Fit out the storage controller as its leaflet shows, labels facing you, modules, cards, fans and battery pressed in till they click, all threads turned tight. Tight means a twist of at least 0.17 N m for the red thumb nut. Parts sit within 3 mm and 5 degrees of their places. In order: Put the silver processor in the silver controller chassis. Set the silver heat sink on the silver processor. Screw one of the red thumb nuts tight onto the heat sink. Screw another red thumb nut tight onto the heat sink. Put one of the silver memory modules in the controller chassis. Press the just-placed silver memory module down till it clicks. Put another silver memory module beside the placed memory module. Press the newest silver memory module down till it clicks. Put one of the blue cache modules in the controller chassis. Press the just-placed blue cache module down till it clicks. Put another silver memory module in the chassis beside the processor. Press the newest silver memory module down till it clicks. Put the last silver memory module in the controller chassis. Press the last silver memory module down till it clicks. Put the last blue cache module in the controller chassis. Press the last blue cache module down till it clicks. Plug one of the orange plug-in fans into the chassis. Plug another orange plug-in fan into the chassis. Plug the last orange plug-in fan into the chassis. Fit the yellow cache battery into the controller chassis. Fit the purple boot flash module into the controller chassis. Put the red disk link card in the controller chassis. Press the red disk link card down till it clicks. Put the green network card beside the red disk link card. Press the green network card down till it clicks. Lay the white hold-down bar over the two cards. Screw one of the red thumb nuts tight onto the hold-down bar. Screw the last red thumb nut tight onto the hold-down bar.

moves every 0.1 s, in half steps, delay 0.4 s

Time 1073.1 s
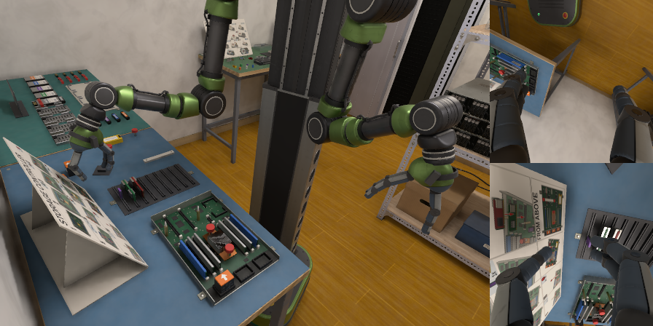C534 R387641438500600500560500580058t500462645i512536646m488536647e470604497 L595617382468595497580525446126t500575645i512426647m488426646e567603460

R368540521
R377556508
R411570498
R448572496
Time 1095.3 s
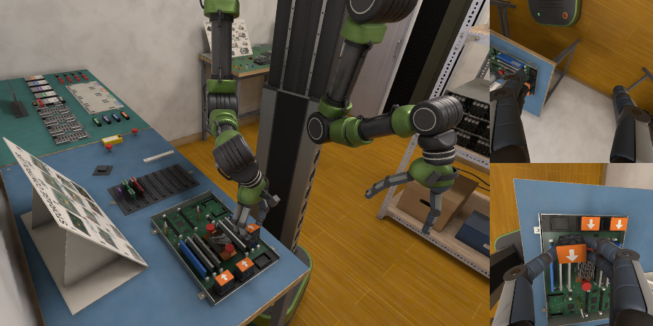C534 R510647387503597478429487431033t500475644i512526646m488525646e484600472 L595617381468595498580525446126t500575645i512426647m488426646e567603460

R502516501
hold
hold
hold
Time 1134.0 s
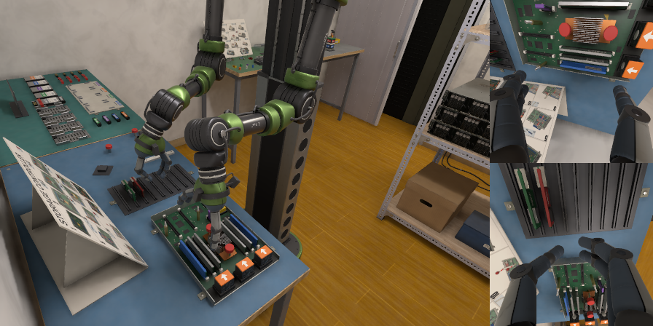C534 R430648444503600502577497563022t500480646i512519647m488519647e469585536 L475636383473596512558525423126t500575645i512426647m488426646e537583455

R482544514
hold
hold
hold
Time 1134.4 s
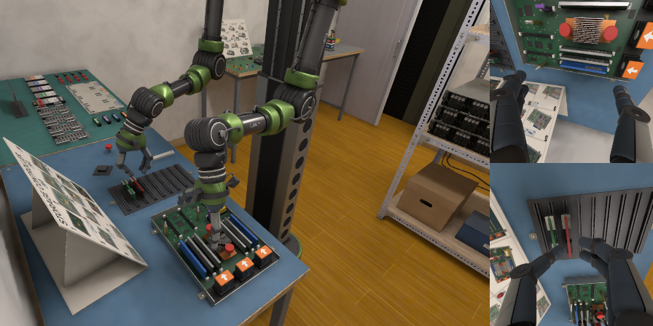C534 R414651452501600500577499564022t500480646i512519647m488519647e468585539 L475636383474596511558525423126t500575645i512426647m488426646e537583455

hold
hold
R502508501501500503500
R502518501
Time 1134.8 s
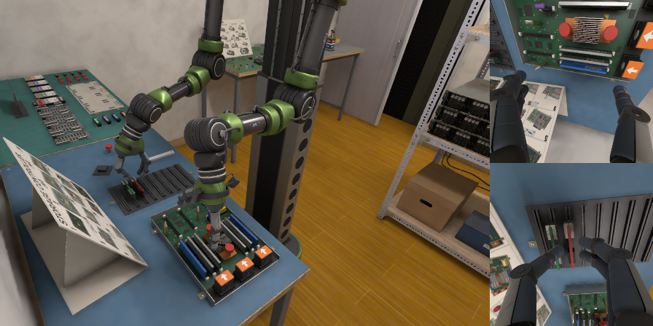C534 R412656453501600500577499564022t500480646i512519647m488519647e467585539 L475636383474596511558525423126t500575645i512426647m488426646e537583455

R502534501
R502542501t500505500i500495500m500496500
R501536503t500506500i500494500m500495500
R501522503t500506500m500495500
R501510503t500506500i500494500m500495500
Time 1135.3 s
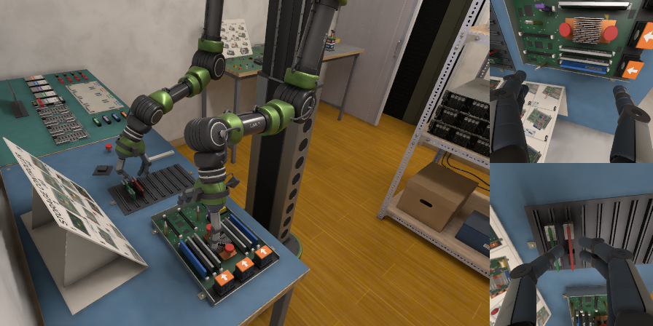C534 R413658453500600500577500563022t500480646i512519647m488519647e467585539 L475636383474596511558525423126t500575645i512426647m488426646e537583455

R502504501t500506500i500494500m500495500
R502502501t500506500i500494500m500495500
Rt500500499i500499499m500495500
Rm500495500
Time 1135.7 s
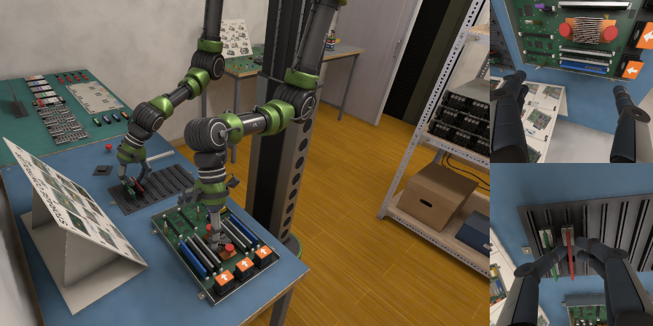C534 R413663453500600501577500564012t500486646i512514647m488515647e467585538 L475636383474596511558525423126t500575645i512426647m488426646e537583455

Rm500495500
Rt500506498i500495498m500498499
Rt500512496i500491497m500495497
R501488503t500517493i500487495m500491495
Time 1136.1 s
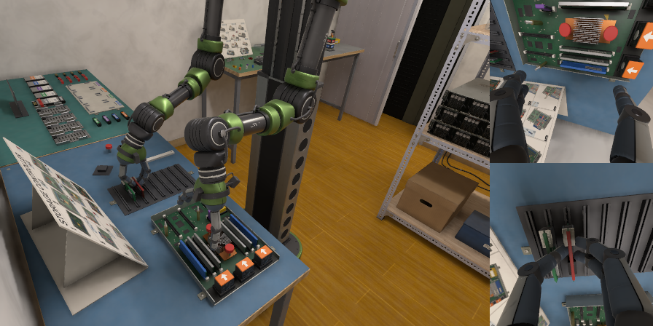C534 R413663453499600501577500563006t500488646i512513648m488509647e467585537 L475636383474596511558525423126t500575645i512426647m488426646e537583455

R502466501t500517492i500485494m500489494
R511442490498500499500
R529426469496500495500t500515493m500488494
R552430443495500492500
